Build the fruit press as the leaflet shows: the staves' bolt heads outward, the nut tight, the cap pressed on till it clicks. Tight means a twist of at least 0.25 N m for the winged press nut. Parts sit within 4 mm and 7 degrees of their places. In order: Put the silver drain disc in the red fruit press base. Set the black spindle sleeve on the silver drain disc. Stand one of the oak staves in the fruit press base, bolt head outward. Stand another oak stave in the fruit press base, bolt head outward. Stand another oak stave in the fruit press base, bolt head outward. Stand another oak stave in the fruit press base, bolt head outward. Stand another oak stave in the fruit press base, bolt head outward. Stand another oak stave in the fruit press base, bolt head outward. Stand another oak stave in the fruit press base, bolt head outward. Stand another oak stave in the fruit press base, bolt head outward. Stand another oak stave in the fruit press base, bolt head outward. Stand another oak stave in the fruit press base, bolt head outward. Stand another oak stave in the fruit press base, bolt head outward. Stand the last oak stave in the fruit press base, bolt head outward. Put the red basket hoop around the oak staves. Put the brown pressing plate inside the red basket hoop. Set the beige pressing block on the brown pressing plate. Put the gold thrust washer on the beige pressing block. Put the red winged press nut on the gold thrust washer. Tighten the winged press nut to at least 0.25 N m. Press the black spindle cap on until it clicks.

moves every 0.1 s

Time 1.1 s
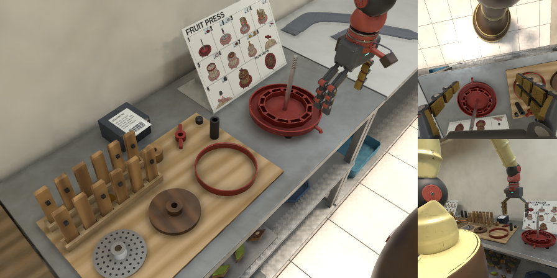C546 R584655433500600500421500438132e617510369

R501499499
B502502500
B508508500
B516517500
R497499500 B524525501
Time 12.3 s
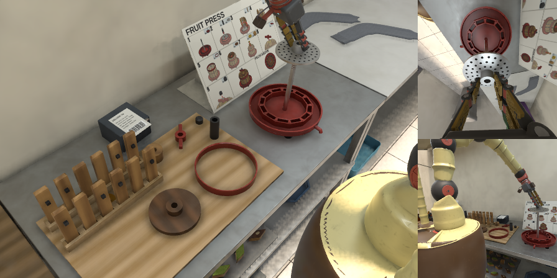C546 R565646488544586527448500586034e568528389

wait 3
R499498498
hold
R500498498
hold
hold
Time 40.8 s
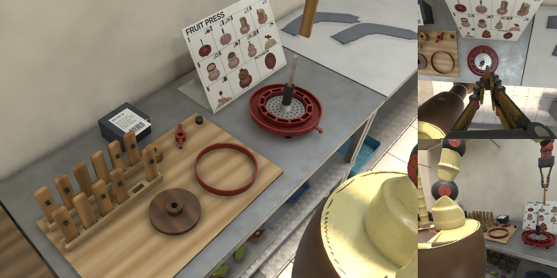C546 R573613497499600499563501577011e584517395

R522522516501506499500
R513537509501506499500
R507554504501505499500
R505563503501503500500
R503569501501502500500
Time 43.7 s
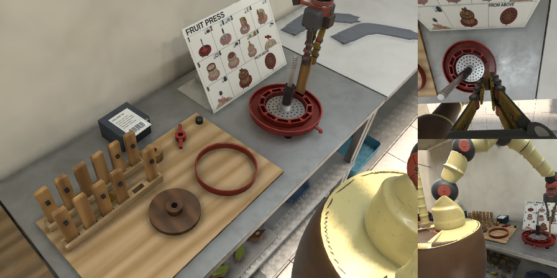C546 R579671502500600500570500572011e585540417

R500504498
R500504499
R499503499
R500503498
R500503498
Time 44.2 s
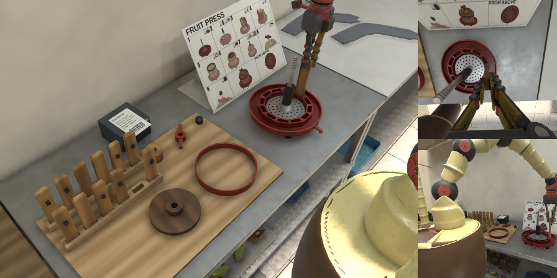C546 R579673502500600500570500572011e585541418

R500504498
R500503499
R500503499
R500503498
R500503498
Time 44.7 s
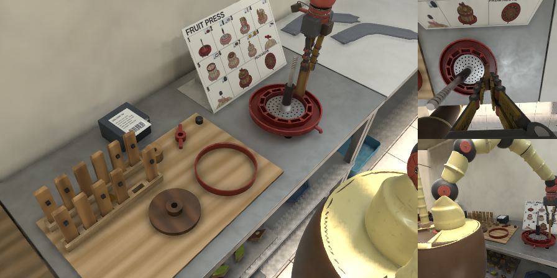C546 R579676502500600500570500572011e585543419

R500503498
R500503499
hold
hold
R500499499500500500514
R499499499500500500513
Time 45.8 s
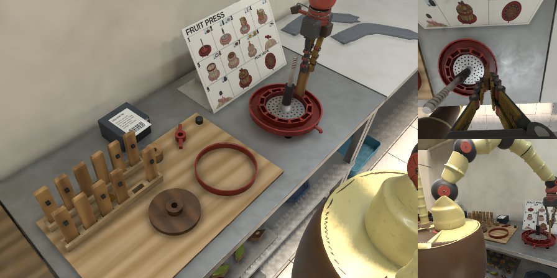C546 R579678502500600500570500572011e585544420

hold
hold
hold
hold
R499492498
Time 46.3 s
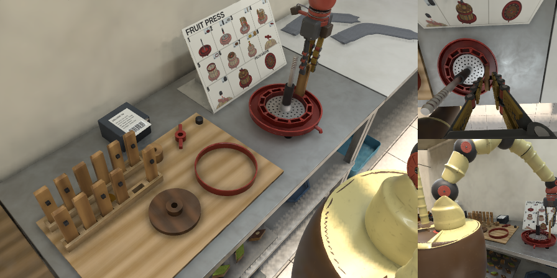C546 R579678502500600500570500572024e585544420

R499486499500500500512
R500473499
R500460498
R496446496501497500500
R490439492500494500500
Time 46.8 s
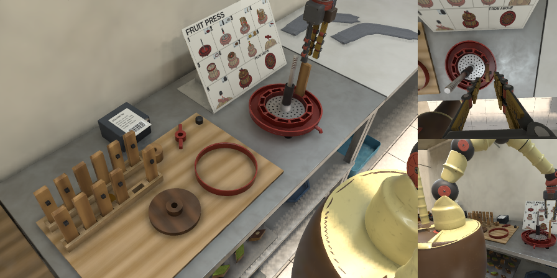C546 R579663502500600500569500573036e585536413

R480443487500491500500
R471455482499489500500
R460474475499486500500
R451489470499484500500
R445500464499482500500
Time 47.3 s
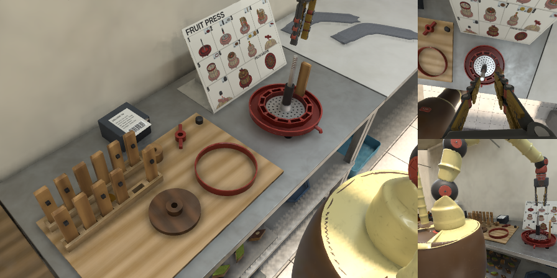C546 R562644491500600500551499586036e579524401

R442502463499482500500
R442502462500482501500
R443503463500481501500
R443503463499481501500
R442504463499481501500
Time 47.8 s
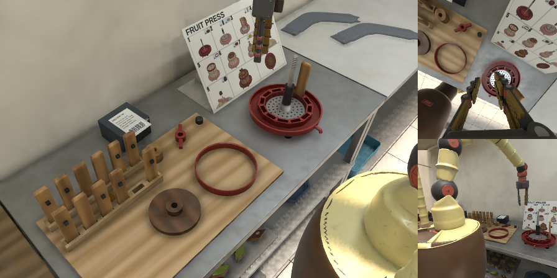C546 R532646472501600500520499598036e567521391

R442504463499481501500
R442504463500482501500
R443503463500482501500
R443503463499481501500
R443504463499481501500
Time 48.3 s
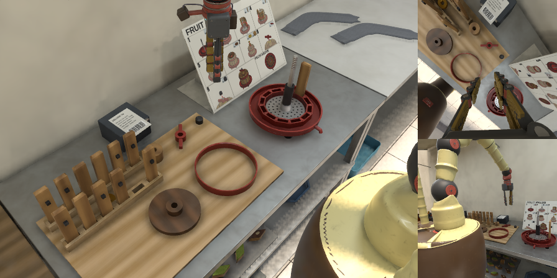C546 R501649453501600501486500599036e554521384

R443505464499481501500
R443505464499481501500
R443505464500482501500
R444506464500482501500
R444507464499481501500
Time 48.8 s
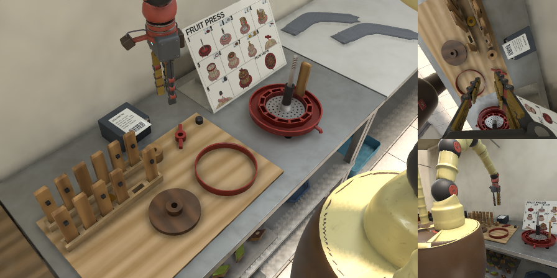C546 R471652434501600501454500589036e538526378

R444508465499481501500
R444509465499482501500
R444511465500485502500
R445513465500488502500
R450515468500492501500
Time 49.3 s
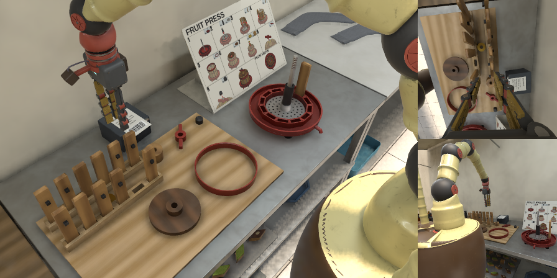C546 R441658415501600500430500571036e521536372

R458518473
R472520482
R486517491499500502500
R497510497
R501503500
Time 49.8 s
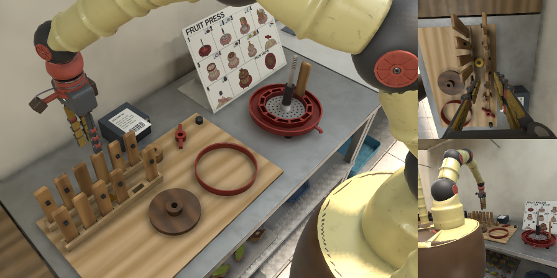C546 R427667407501600500427501569036e511545370

hold
hold
R501499499
hold
hold
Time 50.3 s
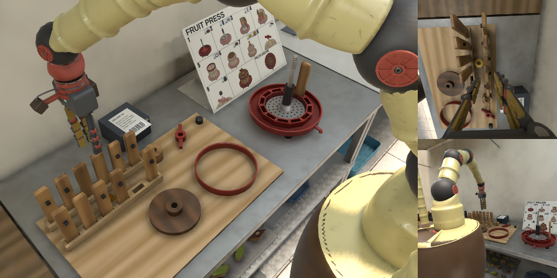C546 R427668407500600500427500569036e511546370

hold
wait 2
R503498501
R504498501
hold
hold
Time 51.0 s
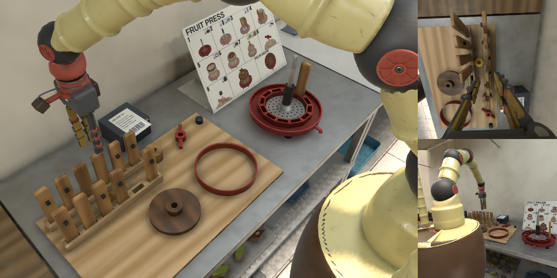C546 R427667407500600500427500569036e511545370

hold
R501505500
R502513500501499500500
R502524499
R501528499
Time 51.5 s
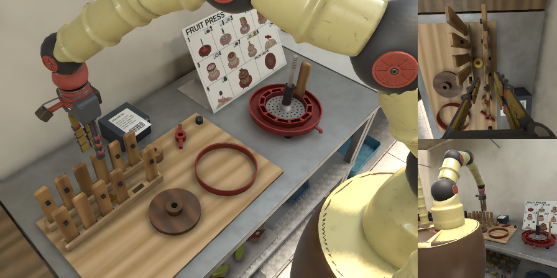C546 R427675407500600500427500568036e509548371

R502525499
R502516500500500501472
R503506500
R503500499500500500500
hold
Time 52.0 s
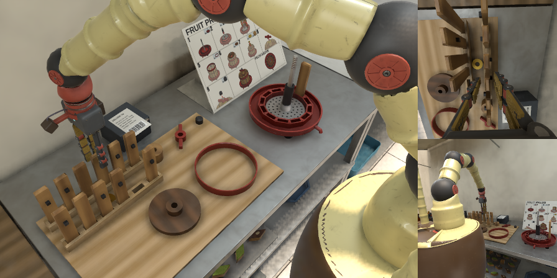C546 R428681407500600500427500568032e507552372

hold
hold
hold
R502498500
hold
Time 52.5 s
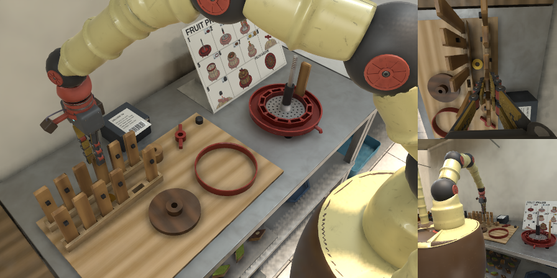C546 R427682407500600500427500568011e507553372

R502498500500500500495
R502497500
R501491500
R501482500
R501467500
R502454499
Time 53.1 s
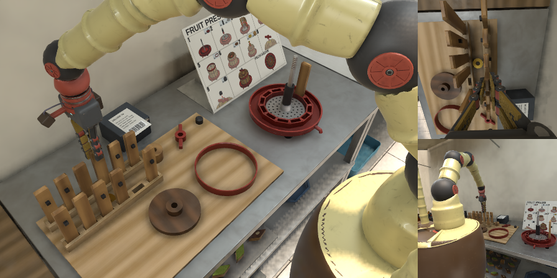C546 R427675407500600500427500568011e509549371

R501440500500501501500
R502432500500503500500
R502428501500505499500
R502428501499506499500
R502428501499508499500
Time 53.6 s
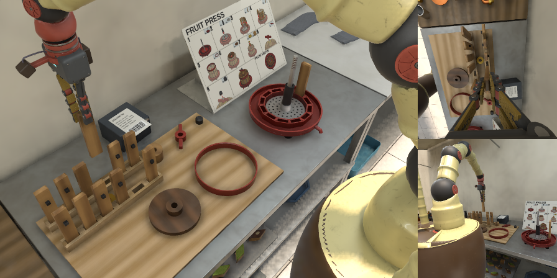C546 R428641407500600500431500573011e518534367

R502428501500509500500
R503428502500509500500
R505429502500510500500
R506434503500509499500
R508442505500508499500
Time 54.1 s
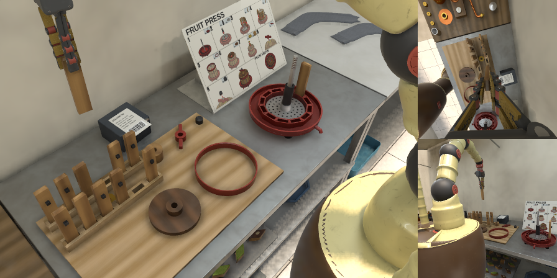C546 R429605408500600501444499583011e525524365

R511459507499506499500
R516477510499505500500
R525497517500506500500
R535509523500507500500
R546519530500508500500
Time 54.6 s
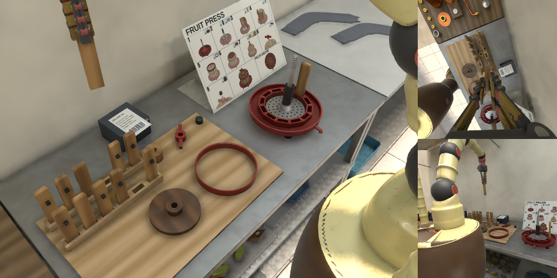C546 R439597415500600500454500589011e532519366

R552521535500508500500
R555523537500509500500
R555524536501510499500
R554525536501510499500
R554524536501509499500
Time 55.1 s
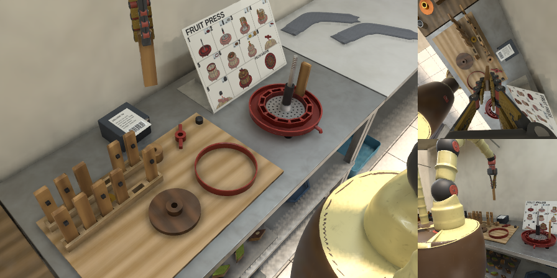C546 R467610435500600500469500595011e546515371

R554523536500509499500
R555523536500510499500
R555524537501510500500
R555525536501509500500
R555524536501509499500
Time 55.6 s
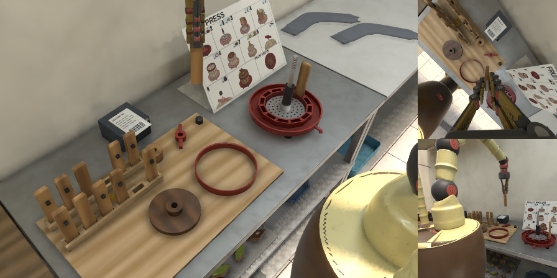C546 R494624454499600499486501599011e556515379

R555523536501509499500
R554524536501510499500
R554524537501510500500
R554525537501509500500
R555524537501509499500
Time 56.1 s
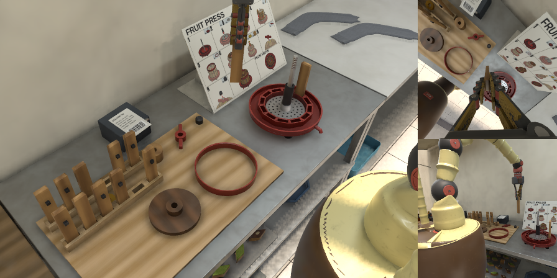C546 R523638474499600499504501600011e564520391

R554524536501510499500
R554524536501510499500
R554525536501508499500
R553524536501507500500
R552524536501506500500
